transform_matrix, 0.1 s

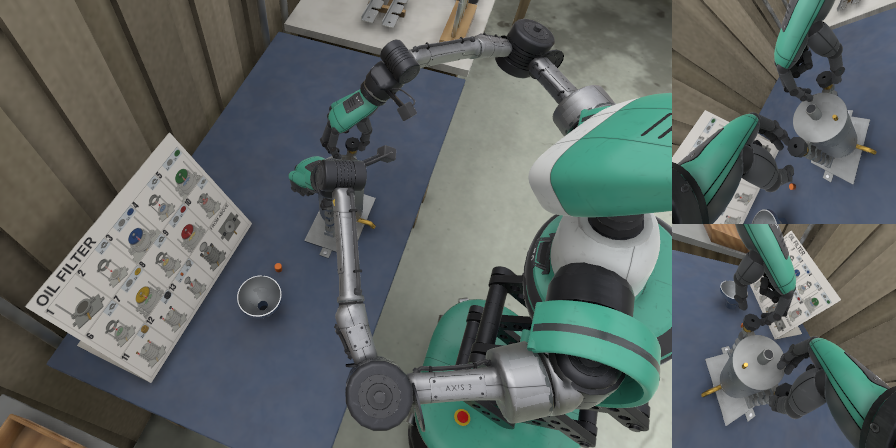R 558 -117 994, -2 2 -100, 80 61 0, 39, tips 14 16 125, 24 70 125, 6 70 125, -10 40 66, -22 39 59. L 564 18 994, 0 1 -100, -79 61 1, 29, tips 10 -26 123, 24 -70 125, 7 -70 125, -10 -41 66, -22 -40 59. Base. Camera 319 528 1810, 20 -48 -85, -93 -38 -1
right matrix: -0.606 0.795 -0.018 0.558 0.795 0.606 0.016 -0.117 0.023 -0.004 -1.000 0.994; gripper: 0.039; thumb: 0.014 0.016 0.125; index: 0.024 0.070 0.125; middle: 0.006 0.070 0.125; ring: -0.010 0.040 0.066; little: -0.022 0.039 0.059
left matrix: -0.613 -0.790 0.002 0.564 -0.790 0.613 0.011 0.018 -0.010 0.005 -1.000 0.994; gripper: 0.029; thumb: 0.010 -0.026 0.123; index: 0.024 -0.070 0.125; middle: 0.007 -0.070 0.125; ring: -0.010 -0.041 0.066; little: -0.022 -0.040 0.059
base: 0.000 0.000 0.000

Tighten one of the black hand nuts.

right matrix: -0.605 0.796 -0.014 0.533 0.796 0.605 0.014 -0.127 0.020 -0.003 -1.000 0.995; gripper: 0.024; thumb: 0.020 0.032 0.123; index: 0.024 0.071 0.125; little: -0.021 0.039 0.059
left matrix: -0.613 -0.790 0.001 0.552 -0.790 0.613 0.009 0.013 -0.008 0.004 -1.000 0.995; gripper: 0.031; thumb: 0.015 -0.023 0.124; index: 0.024 -0.069 0.125; middle: 0.007 -0.071 0.125
base: 0.000 0.001 0.002
